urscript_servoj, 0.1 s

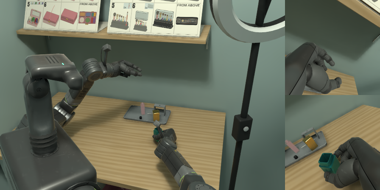R joints 74 10 -91 81 17 -28 129, 560 197 836, 0 86 -50, 100 0 0, 16, tips 15 26 124, 15 69 125, 7 45 63, -10 42 56, -22 42 51. L joints 53 49 -8 125 35 -88 107, 547 310 1127, 75 -52 -42, -57 -82 0, 18, tips 15 -24 124, 15 -70 125, 6 -44 74, -10 -40 66, -21 -39 60. Torso joints 218. Base. Camera -54 -581 1616, 49 72 -49, 81 -59 -5
servoj([1.2985, 0.1719, -1.5798, 1.4075, 0.3001, -0.4808, 2.2533]) # right
rq_move(213) # right
set_thumb([0.015, 0.026, 0.124]) # right
set_index([0.015, 0.069, 0.125]) # right
set_middle([0.007, 0.045, 0.063]) # right
set_ring([-0.010, 0.042, 0.056]) # right
set_little([-0.022, 0.042, 0.051]) # right
servoj([0.9255, 0.8628, -0.1435, 2.1845, 0.6135, -1.5434, 1.8752]) # left
rq_move(207) # left
set_thumb([0.015, -0.024, 0.124]) # left
set_index([0.015, -0.070, 0.125]) # left
set_middle([0.006, -0.044, 0.074]) # left
set_ring([-0.010, -0.040, 0.066]) # left
set_little([-0.021, -0.039, 0.060]) # left
set_torso([0.218])
set_base([0.000, 0.000, 0.0000])

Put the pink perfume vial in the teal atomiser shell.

servoj([1.2763, 0.1688, -1.5733, 1.3971, 0.2801, -0.4757, 2.2522]) # right
rq_move(253) # right
set_thumb([0.017, 0.047, 0.118]) # right
set_index([0.018, 0.048, 0.119]) # right
set_middle([0.007, 0.044, 0.063]) # right
set_little([-0.022, 0.041, 0.051]) # right
servoj([0.8038, 0.9051, -0.1125, 2.1375, 0.5869, -1.4754, 1.8330]) # left
rq_move(201) # left
set_thumb([0.015, -0.022, 0.124]) # left
set_index([0.015, -0.071, 0.125]) # left
set_middle([0.006, -0.043, 0.074]) # left
set_base([0.000, 0.000, -0.0003])
